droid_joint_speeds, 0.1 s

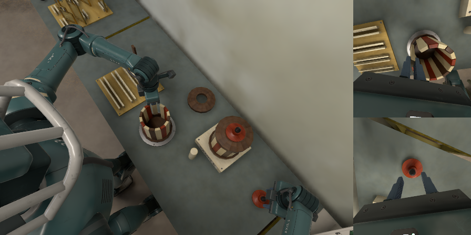R joints 95 46 -124 65 -72 65 -109, 548 -392 74, 0 0 -100, -84 -54 0, 47. L joints 76 47 -77 117 -97 97 46, 399 171 169, 0 0 -100, -38 -92 0, 9. Torso joints 340. Base. Camera 256 -169 871, 24 30 -93, 81 -58 2

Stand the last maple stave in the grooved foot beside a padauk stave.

[0.00, 0.00, 0.00, 0.00, 0.00, 0.00, 0.00, 0.57, -0.04, 0.00, -0.02, 0.06, -0.04, -0.03, 0.06, 1.00, 0.000, 0.000, 0.000, 0.00]
